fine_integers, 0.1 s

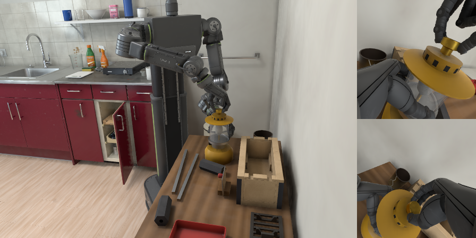R 591 -9 223, 0 -2 -100, 46 89 -2, 21, tips 12 25 104, 20 58 105, 5 59 105, -9 34 51, -18 33 46. L 585 1 120, 68 -57 -46, -65 -76 -1, 74, tips 13 3 105, 18 -85 106, 4 -83 106, -10 -80 102, -23 -79 90. Base. Camera 1562 -507 624, -88 30 -37, 34 94 -5
59133,-855,22344,7518,30478,-365,2057,1190,2515,10375,2007,5802,10539,549,5861,10474,-857,3415,5094,-1776,3320,4612,58538,86,11968,22711,-8450,13793,7438,1321,331,10453,1783,-8471,10558,432,-8263,10561,-952,-7953,10250,-2255,-7870,9030,0,0,0

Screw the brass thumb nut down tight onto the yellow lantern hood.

58914,-786,22281,14302,28024,-123,568,1451,3945,9906,1895,5031,10356,492,5120,10270,-830,3419,4959,-1760,3362,4445,58546,178,11699,22731,-8423,13754,5940,848,-1351,10547,1740,-8055,10664,368,-7614,10533,-1051,-7726,10278,-2361,-8063,8903,0,23,-5
